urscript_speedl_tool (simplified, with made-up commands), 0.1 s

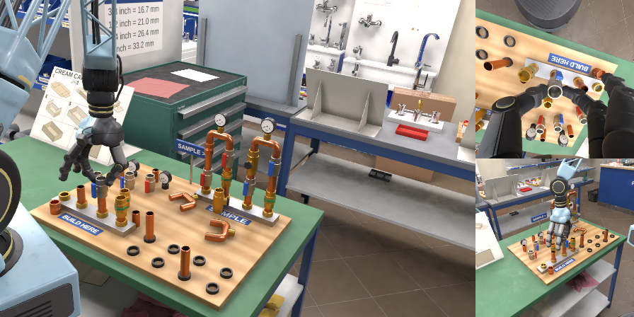R -316 558 997, -2 100 -7, -97 0 25, 21, tips 0 -23 174, 30 95 176, 0 21 176, -30 94 176. Base. Camera 718, 4 42 90, 100 -9 0

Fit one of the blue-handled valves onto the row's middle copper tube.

speedl(in_tool([-0.005, -0.001, 0.023, 0.00, 0.00, 0.00]), a=5)
rq_move(244)
set_thumb([0.000, 0.000, 0.000])
set_index([0.000, 0.000, 0.000])
set_middle([0.000, 0.000, 0.000])
set_ring([0.000, 0.000, 0.000])
set_base([0.000, 0.000, 0.00])
